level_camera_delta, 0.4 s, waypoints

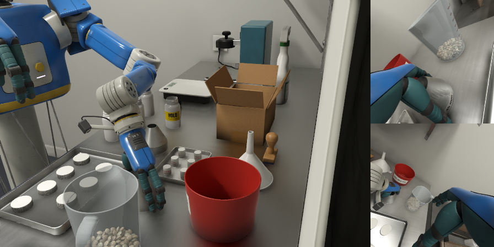R -307 165 537, 0 100 0, 73 0 -68, 96, tips 15 -12 123, 21 106 124, 4 106 125. L -112 435 584, 0 100 0, -58 0 82, 96, tips 15 10 124, 21 -103 125, 4 -104 125. Camera 454, -2 42 91, 100 4 0

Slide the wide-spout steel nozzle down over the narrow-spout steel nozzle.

R500500500500500500500 L500500500500500500476t500485501i500512500m500515500
